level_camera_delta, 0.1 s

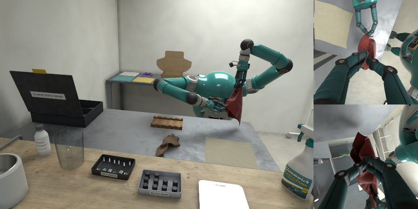R 443 468 1204, 93 30 21, -16 -20 97, 0, tips 0 -5 146, 12 5 148, -12 6 147. L 514 312 1206, -6 100 -5, -3 5 100, 0, tips 0 6 146, 12 -5 147, -12 -5 147. Base. Camera 621, 1 36 93, 100 -3 0

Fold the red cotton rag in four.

R493494503495507502500t500510496i500491496m500493497 L500500499501483502500t500492497i500506497m500507497 B500500500
